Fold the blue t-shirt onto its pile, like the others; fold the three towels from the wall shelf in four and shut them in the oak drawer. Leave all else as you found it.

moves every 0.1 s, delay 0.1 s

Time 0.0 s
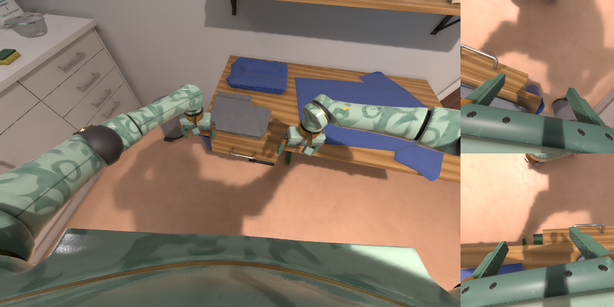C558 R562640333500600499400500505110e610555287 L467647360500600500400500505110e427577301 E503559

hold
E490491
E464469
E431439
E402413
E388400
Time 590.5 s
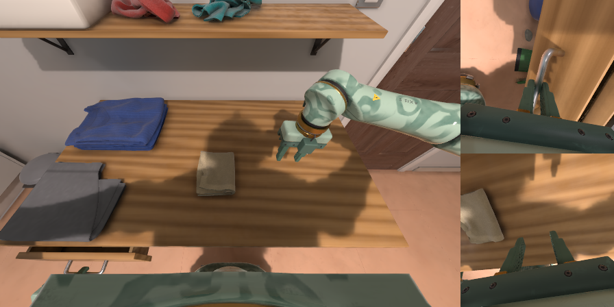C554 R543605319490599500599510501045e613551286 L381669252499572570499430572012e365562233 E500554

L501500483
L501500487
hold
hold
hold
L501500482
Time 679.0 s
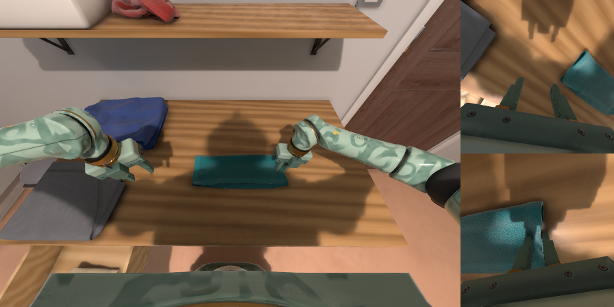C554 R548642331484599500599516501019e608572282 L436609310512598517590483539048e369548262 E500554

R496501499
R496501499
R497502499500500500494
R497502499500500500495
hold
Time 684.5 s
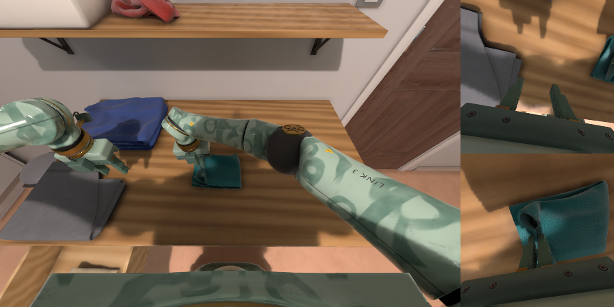C554 R473635331512599500599488501004e529563297 L416609312506600508600494501048e365544253 E500554

hold
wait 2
R495505500500500501500
R490509500500500502512
R490507499500500503500
R492502500500500505525
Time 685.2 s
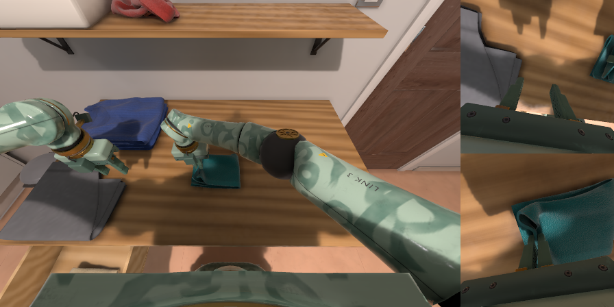C554 R471637331510599500599490501016e526564295 L416609312506600508600494501048e365544253 E500554

R491501500500500507500
R488501500500500508503
R483500500501500509500
R482498499501500509500
R489489498500500507500
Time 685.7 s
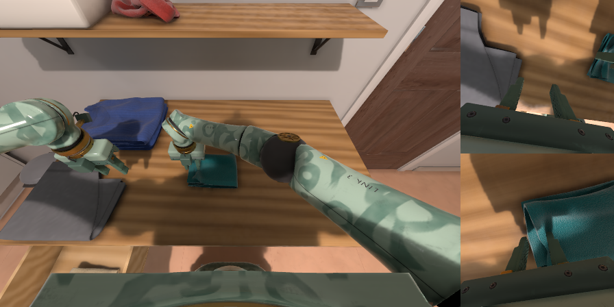C554 R464638331496600500600504501033e526566294 L416609312506600508600494501048e365544253 E500554

R497479499
R500474499500500502500
R502474498
R515477497
R529480497500500500503e539498514
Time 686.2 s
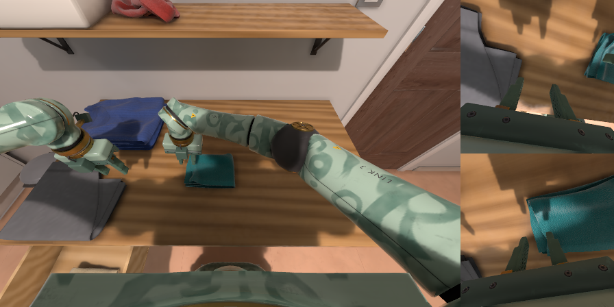C554 R463626330491600500600509501033e532563298 L416609312506599508600494501048e365544253 E500554

R536481496
R537481496
R536481496
R536482496499499500503
R536482496
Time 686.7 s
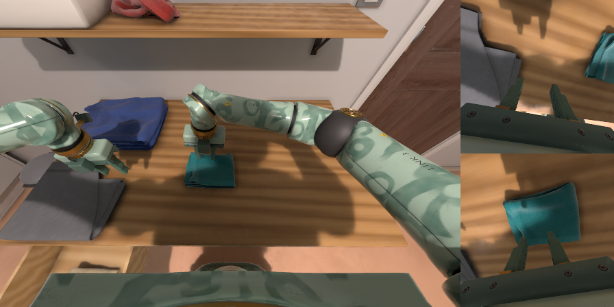C554 R482616328490600501600510501039e554560305 L416609312506599508600494501048e365544253 E500554

R537483495
R538487495
R539493495
R540497495
R540497495499500499503
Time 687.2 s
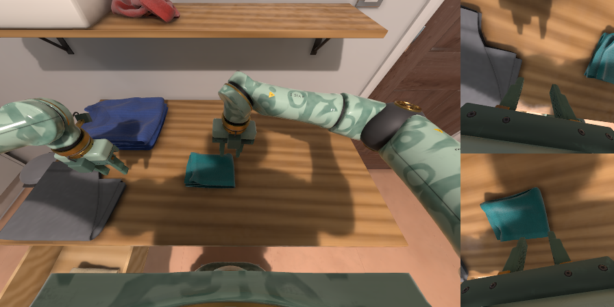C554 R502609326490599500599510502039e575557305 L415609312506599508600494501048e365544253 E500554

R540497494e536501488
R540497494500500500500e536501486
R540497494
R539496495
R539496495
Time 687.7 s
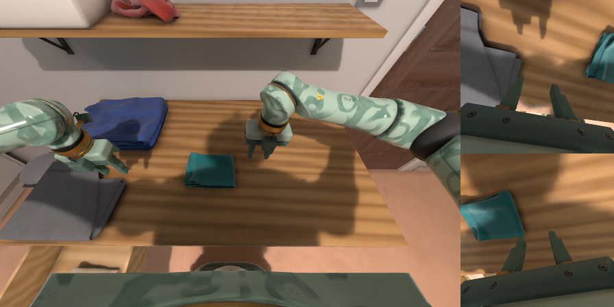C554 R524608323490599500599510502042e595556298 L415609312506600508600494501048e365544253 E500554

R539497495
R540497494
R539496494500500499503
R539496495
R537497495
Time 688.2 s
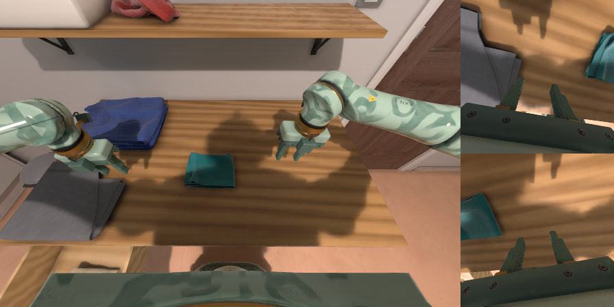C554 R545606320490600500600510502045e613553287 L415609312506600508600494501048e365544253 E500554

R523498496
hold
hold
hold
L521504504500500502500
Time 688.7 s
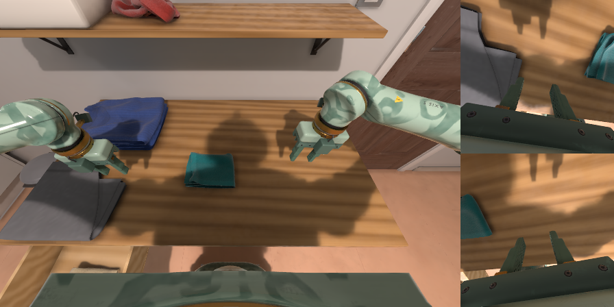C554 R553605319491600500600509502045e620551280 L416609312506600508600494501048e365544253 E500554

L541507509499500504500
L548509511498500505500
L548509511498500504500
L548508510498500504500e534508548
L547508510498500504500
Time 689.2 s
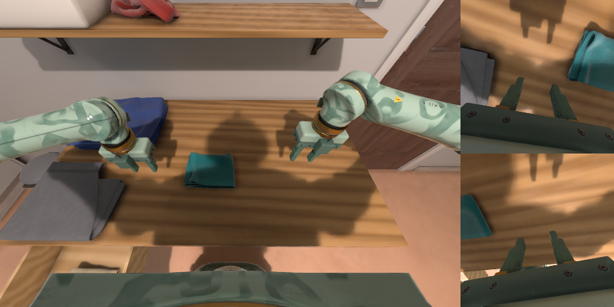C554 R553605319491600500600509502045e619551280 L437613317500600505600500501048e375551273 E500554

L548508511498500504500
L548509510498500504500
L547508510498500504500
L548509510498500504500
L547509510499500504500
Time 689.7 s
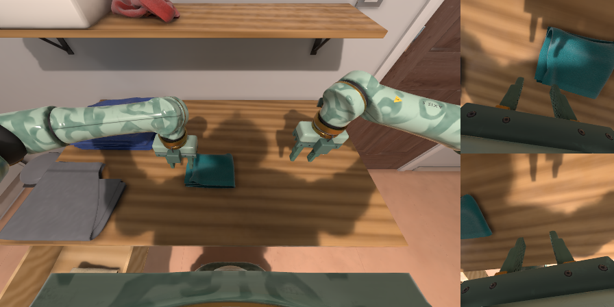C554 R553605319491600500600509502045e619551280 L463618323491600500600509501048e399554295 E500554

L546510510500500504500
L545510510501500505500
L545511510501500505500
L545510510501500504500
L543511509501501504500
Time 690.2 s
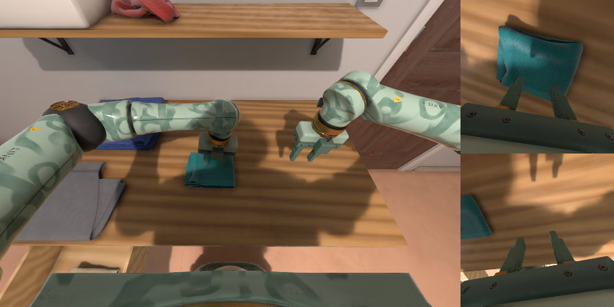C554 R553605319491600500600509502045e619551280 L488624328482598499598518502048e428557305 E500554

L533515505501501504500
L520518502501500504500
L508513500
hold
hold
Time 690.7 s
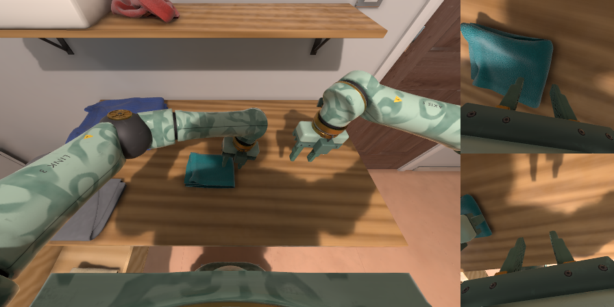C554 R553605319491600500600509502045e619551280 L501631330475597500597525501048e450561304 E500554

hold
L500506499
L500511498
L500513497
L500513498
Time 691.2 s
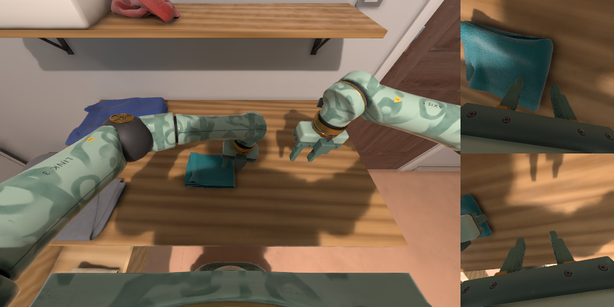C554 R553605319491600500600509502045e619551280 L501635330475597500597525501048e450563304 E500554

L500514498
L500513499
L500508499
L499503500500500500503
L499503500499500500503
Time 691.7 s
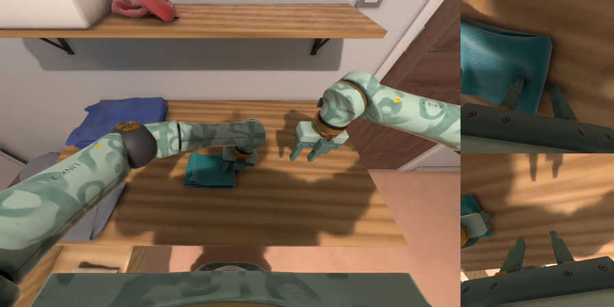C554 R553605319491600500600509502045e619551280 L501640330475597500597525501047e451567302 E500554

hold
L500503500500500500500
hold
hold
L499503500500500500493
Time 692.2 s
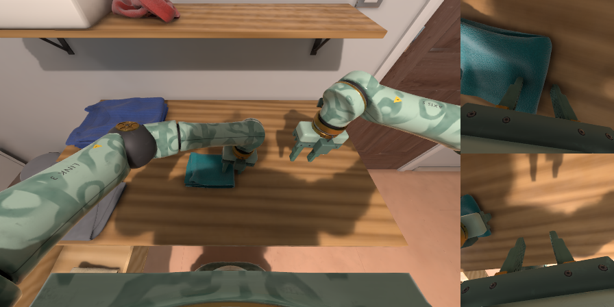C554 R553605319491600500600509502045e619551280 L501640330476597500597524501049e451567302 E500554

L497503500500500500487
L496502500
L495501499500500500493
L495501499
L496502500500500500490
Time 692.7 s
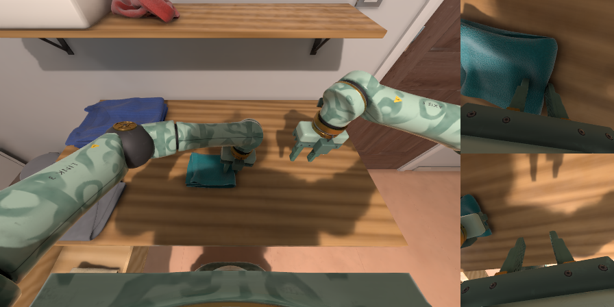C554 R553605319491600500600509502045e619551280 L500640330476597500597524501030e449567302 E500554

L495502500499500500490
L495502499499500500492
L495502499
L495503500500499500492
L495502500500499500492
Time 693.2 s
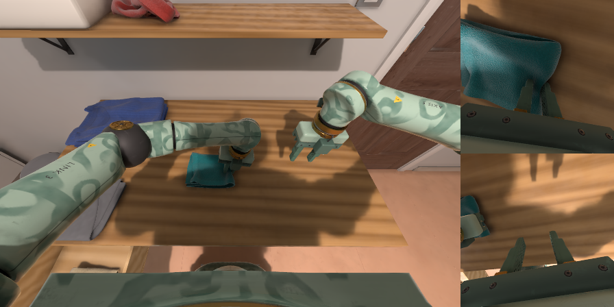C554 R553605319491600500600509502045e619551280 L498640329476597500597524501012e448566303 E500554

L496501500500500500494
L497502500500500500494
L498502499500500500495
L498502499500500500495
L499502500499500500495
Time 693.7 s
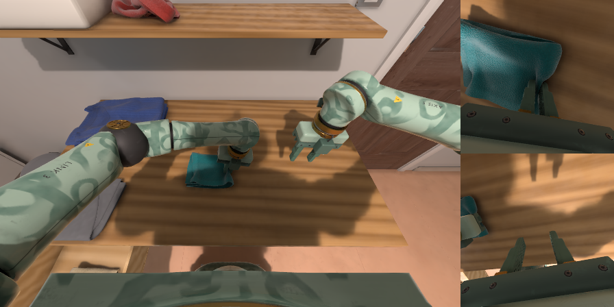C554 R553605319491600500600509502045e619551280 L497639330476597500597524501009e446566303 E500554

L499502499
L499502499500500500500
hold
L498501499
L496495499500500499500
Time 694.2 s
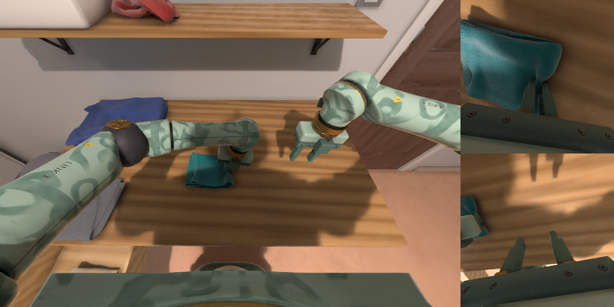C554 R553605319491600500600509502045e619551280 L497639330475597500597525501009e446566303 E500554

L494488499499500498500
L492483500499499498500
L493481500500499498500
L493481500500500498500
L493483499
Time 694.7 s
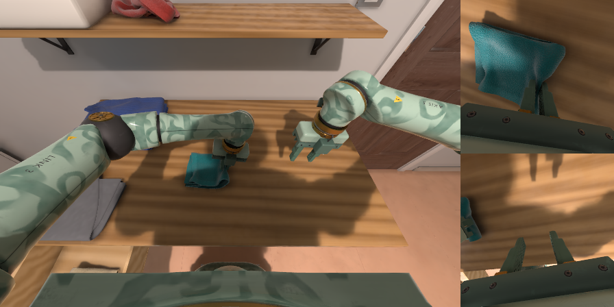C554 R553605319491600500600509502045e619551280 L494632329479598500598521501008e440562304 E500554

L496490499500500499500
L499496500
hold
hold
hold
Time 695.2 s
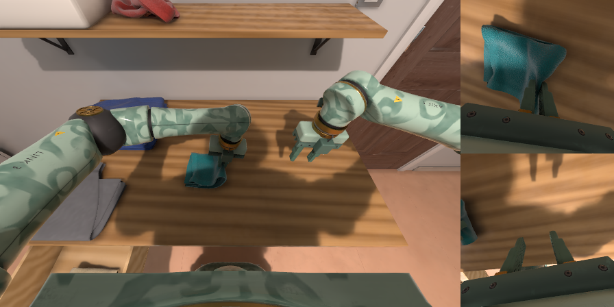C554 R553605319491600500600509502045e619551280 L493628329480598500598520501008e437560305 E500554

L494493499500500499500
L488487499500500497500
L485485500500500496500
L486486499500500497500
L492490499
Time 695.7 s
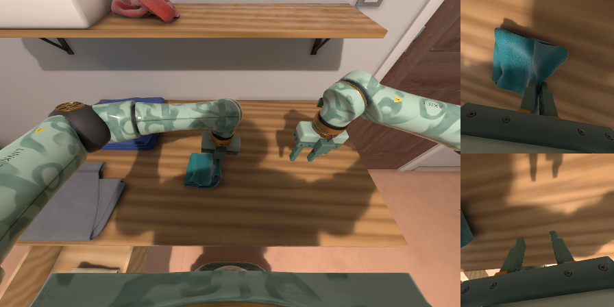C554 R553605319491600500600509502045e619551280 L488623329485599500599515501008e430558305 E500554

L497496499
hold
L500500500
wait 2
R500496500e500498499 L500496499e500495499
R500489500e499492498 L500489499e501488498
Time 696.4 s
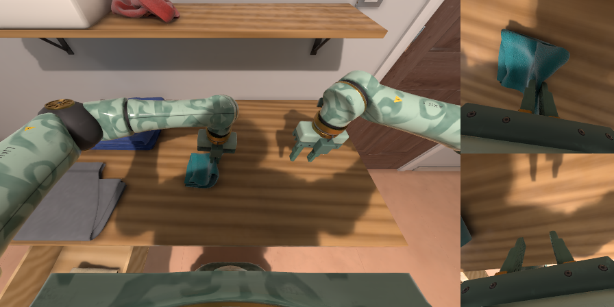C554 R553605319491600500600509502045e619551280 L486621329485599500599515501008e427556305 E500554

R500482499e499484496 L500482500e501481496
R500477498e498479496 L500477499e502477495
R500473499e498476496 L500473499e501475495
R500475499e498477497 L500475499e501476495
R500478500e498478496 L500478500e501478495
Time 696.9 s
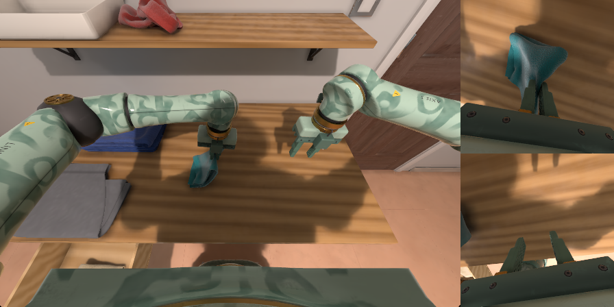C554 R553604322491600500600509502045e618550282 L486620333485599500599515501008e428554307 E500554

R500480500e498479496 L500480500e502480495
R500479500e498479497 L500479500e502480495
R500479499e498479497 L500479499e501480495
R500480499e499479497 L500480499e501481495
R500481500e499480497 L500481500e502481495
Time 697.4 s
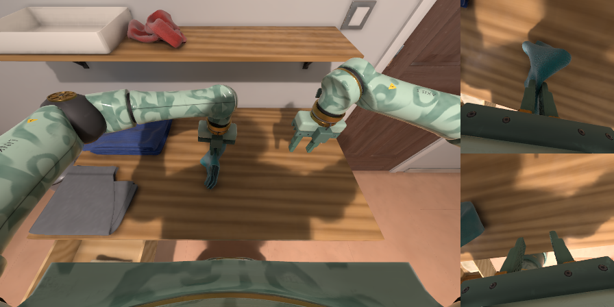C554 R553603326491600500600509502045e617550284 L486619336485599500599515501008e429554308 E500554

R500480500e498480497 L500480500e502480495
R500479499e498478497 L500478500e502479495
R500478499e499477497 L500478499e502480496
R500480500e499478498 L500480499e501482496
R500484500e498482498 L500484500e502485496
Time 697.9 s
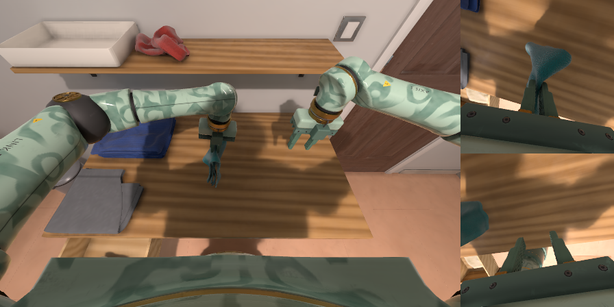C554 R553604329491600500600509502045e616550286 L486620340485599500599515501008e430555309 E500554

R499491500e498487498 L500491500e502490496
hold
hold
hold
hold
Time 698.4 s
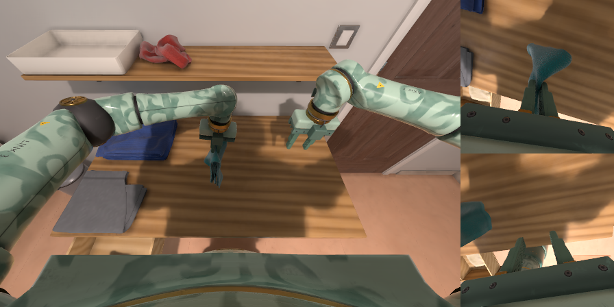C554 R553606331491600500600509502045e616551287 L486622341485599500599515501008e431557309 E500554

hold
hold
hold
hold
hold
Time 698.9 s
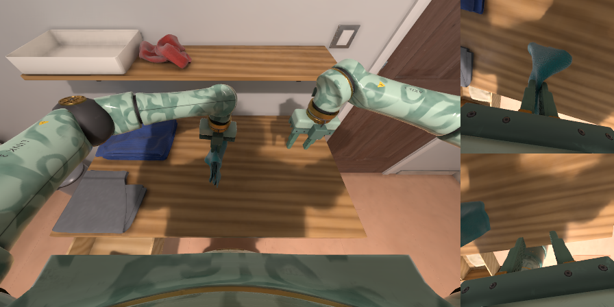C554 R553606331491600500600509502045e616550287 L486622341485599500599515501008e431556308 E500554

hold
hold
hold
hold
hold
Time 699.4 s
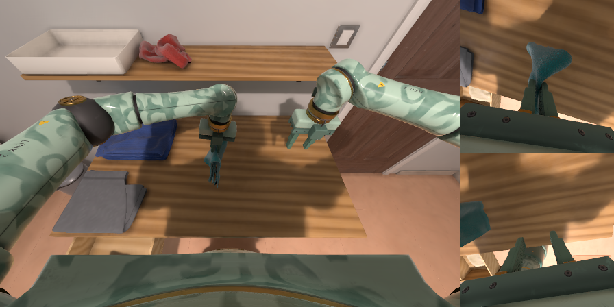C554 R553606331491600500600509502045e616550287 L486622341485599500599515501008e431556308 E500554

hold
hold
hold
hold
hold
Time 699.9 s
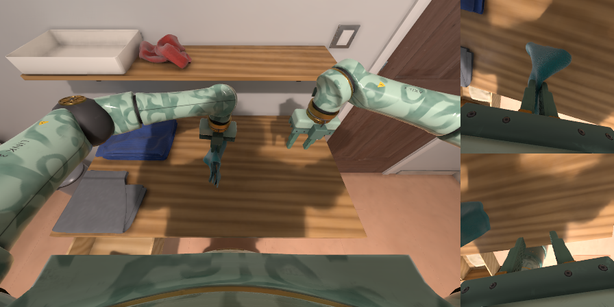C554 R553606331491600500600509502045e616550287 L486622341485599500599515501008e431556308 E500554

hold
hold
hold
hold
hold
L479500495500500499500
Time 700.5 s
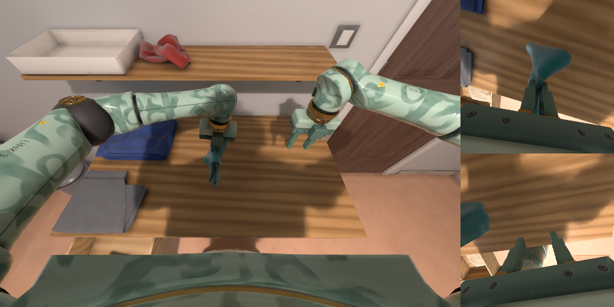C554 R553606331491600500600509502045e616550287 L486622341485599500599515501008e431556308 E500554

L459501490
L449501488499500499500
L450501488499500499500
L451501488
L452502488499500499500
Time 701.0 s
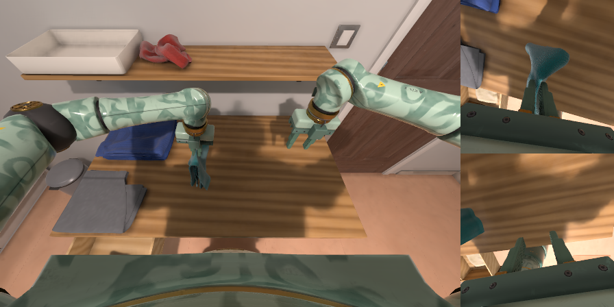C554 R553606331491600500600509502045e616550287 L467622337487599500599513501008e412556303 E500554

L451502488
L451501488500500499500
L451501488
L452501489500499499500
L453501489
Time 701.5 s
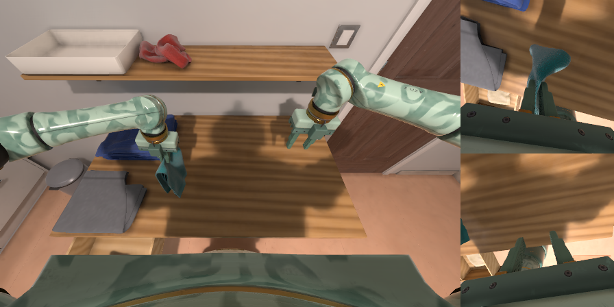C554 R553606331491600500600509502045e616550287 L440623331489599500599511501008e389556289 E500554

L452501488500500499500
L454501483
L456501478
L457500476500500501500
L458501476499500502500
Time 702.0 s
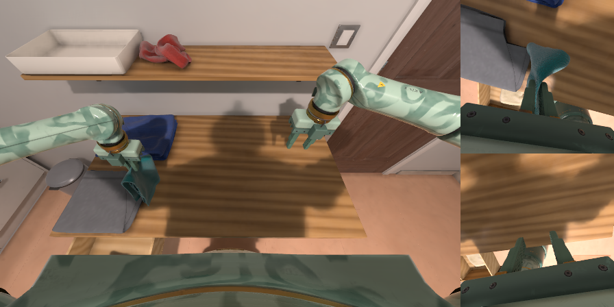C554 R553606331491600500600509502045e616550287 L415624322490600500600510501008e373552270 E500554

L458501477499500502500
L457501477
L457500476500500501500
L457500476500500502500
L457501476
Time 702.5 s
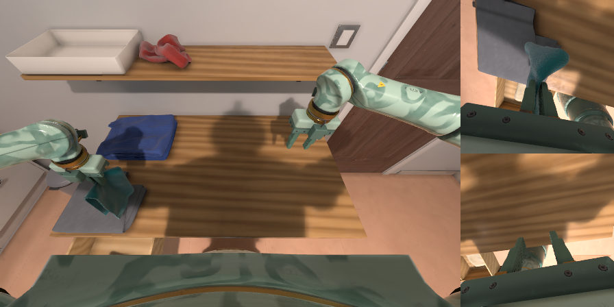C554 R553606331491600500600509502045e616550287 L391625310488599500599512501008e364546251 E500554

L459501476500500502500
L471501471
L484501465
L489501462
L490501462
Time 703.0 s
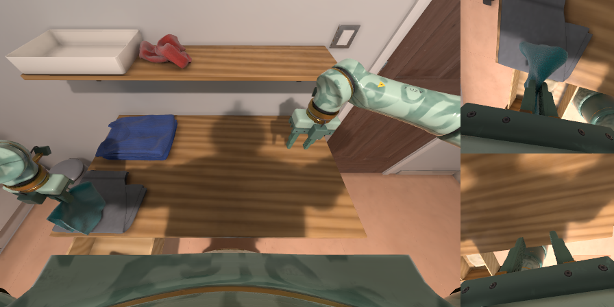C554 R553606331491600500600509502045e616550287 L374626294485599500599515501008e362537234 E500554

L489502463e503486471
L489502463
L490502463
L492502462500499499500
L502504463
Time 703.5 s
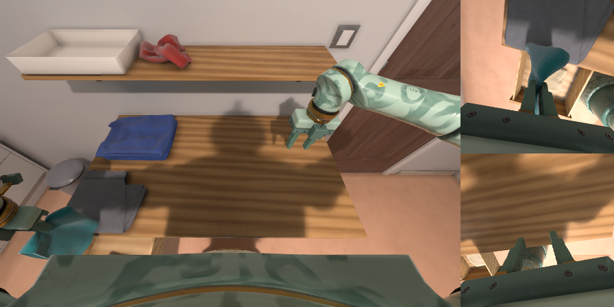C554 R553606331491600500600509502045e616550287 L368627274485599500599515501008e363528219 E500554

L514506465500500498500e507491481
L520508466499500497500e506494483
L520508466
L520508466500500498500
L520509468500500497500
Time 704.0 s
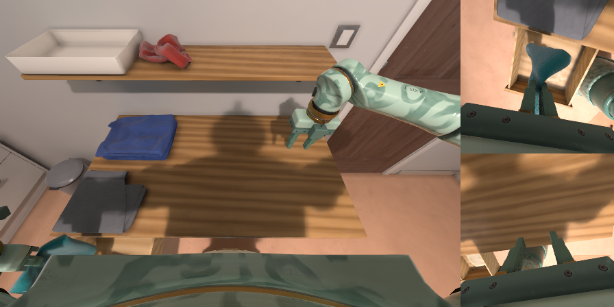C554 R553606331491600500600509502045e616550287 L374631255488599499599512501008e367523208 E500554

L522519479500500496500e499511499
L523530492500500496500
L523535498500500497500
L522535499500500497500e487525538
L523535498500500496500e489526545
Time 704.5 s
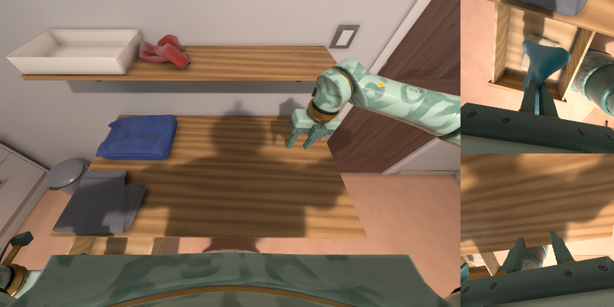C554 R553606331491600500600509502045e616550287 L386644245493600500600507501008e365530212 E500554

L524535497500500496500e493529548
L524535498500500497500
L522532498500500497500
L514519499
L506506499
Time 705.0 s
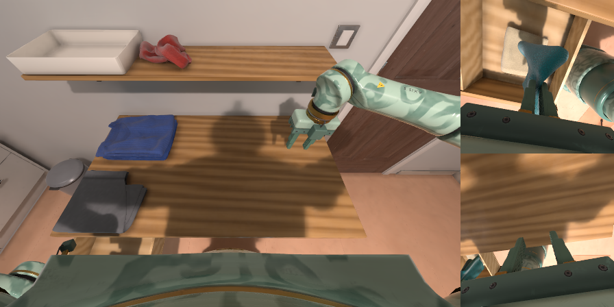C554 R553606331491600500600509502045e616550287 L398663245499600500600501501008e362546237 E500554

L501500499500500499500
hold
hold
hold
hold
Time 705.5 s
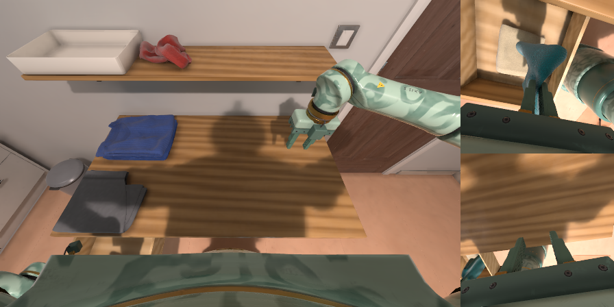C554 R553606331491600500600509502045e616550287 L399665244501600500600499501008e362548239 E500554

L500499500
L499499501
hold
L500500500
hold
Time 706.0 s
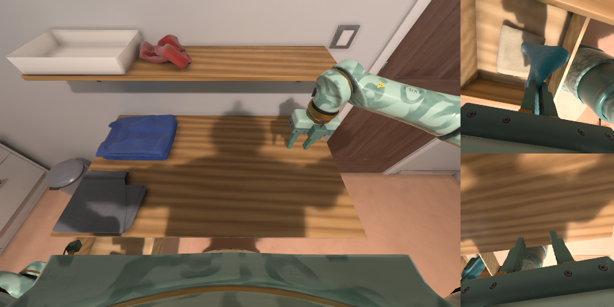C554 R553606331491600500600509502045e616550287 L399665245501600500600499501008e362548238 E500554

hold
hold
hold
hold
hold
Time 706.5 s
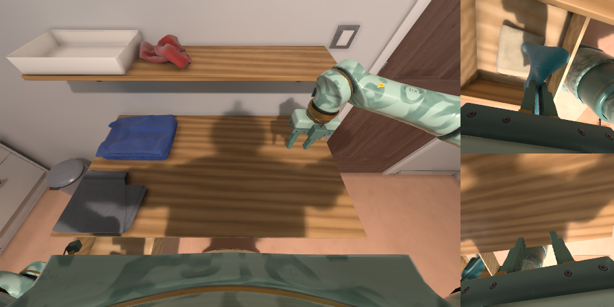C554 R553606331491600500600509502045e616550287 L399665245500600500600500501008e362548239 E500554

hold
hold
hold
hold
hold
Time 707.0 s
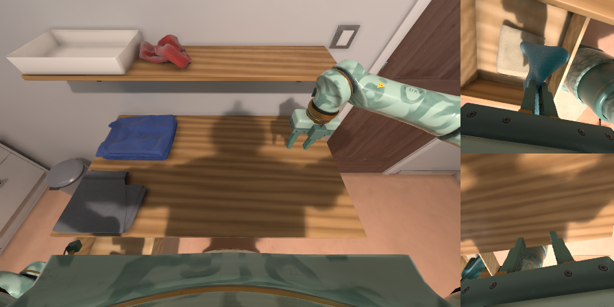C554 R553606331491600500600509502045e616550287 L399665245500600500600500501008e362548239 E500554

hold
hold
hold
hold
hold
